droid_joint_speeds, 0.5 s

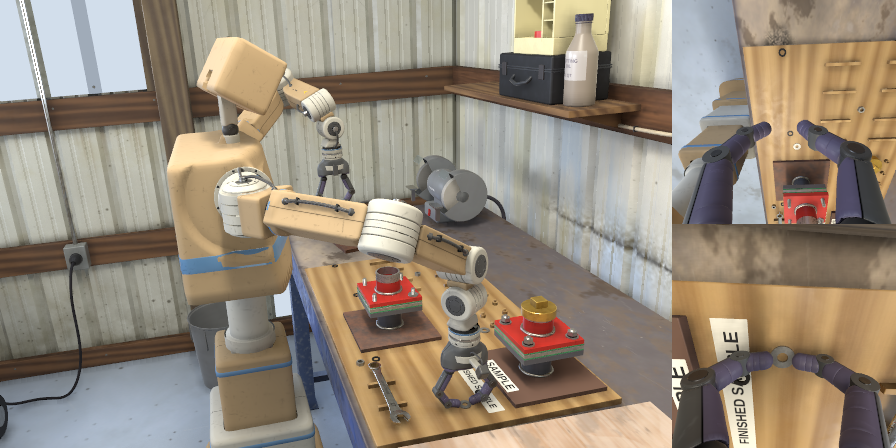R joints 92 47 -124 84 -57 4 -52, 399 -409 13, 0 0 -100, -100 0 0, 18, tips 0 -19 129, 0 15 130. L joints 135 46 -120 132 -73 25 -8, 300 295 242, 0 0 -100, 100 0 0, 27, tips 0 22 146, 0 -21 147. Torso joints 584. Base. Camera -5 -1338 740, 17 93 -32, 98 -20 -7

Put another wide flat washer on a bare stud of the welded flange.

[0.04, 0.02, 0.01, 0.04, -0.04, 0.00, 0.01, 0.98, 0.000, 0.007, -0.003, 0.000, -0.007, -0.003, 0.00, 0.00, 0.00, 0.00, 0.00, 0.00, 0.00, 0.79, 0.000, 0.000, 0.000, 0.000, 0.000, 0.000, 0.000, 0.000, 0.000, 0.000]
